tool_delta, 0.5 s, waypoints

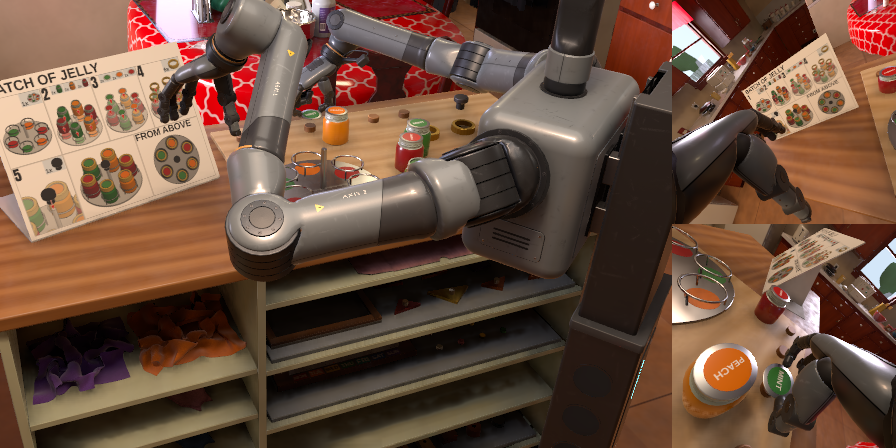R -28 817 1749, 0 100 1, -94 1 -34, 26, tips 17 17 107, 27 76 109, 6 44 70, -13 40 62. L -191 583 1211, 0 100 0, 85 0 -52, 96, tips 17 13 122, 29 -106 123, 6 -107 125, -18 -107 121. Base. Camera 870, 2 54 84, 100 -4 0

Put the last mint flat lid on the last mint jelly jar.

R591469437500500463485t500504499i500496499m500500496r500501497 L500500500500500500500
